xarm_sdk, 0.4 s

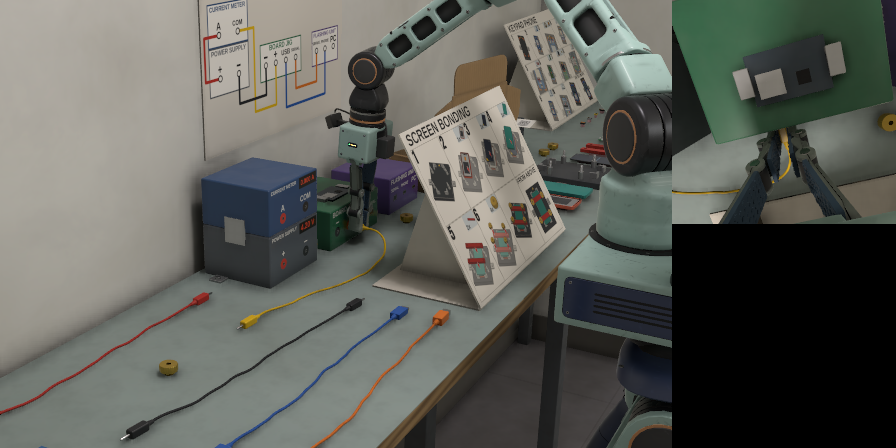R 575 -181 48, 7 0 -100, 0 -100 0, 11. Base. Camera -245 1341 659, 47 -82 -34, -87 -50 0
arm.set_servo_cartesian([575.4, -180.7, 47.8, -179.9, -4.3, 0.0])
arm.set_gripper_position(66)
base.move(0.0, 0.0, 0.0)

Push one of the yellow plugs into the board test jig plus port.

arm.set_servo_cartesian([574.4, -180.6, 47.8, -179.9, -4.3, 0.1])
arm.set_gripper_position(148)
base.move(0.0, 0.1, 0.0)
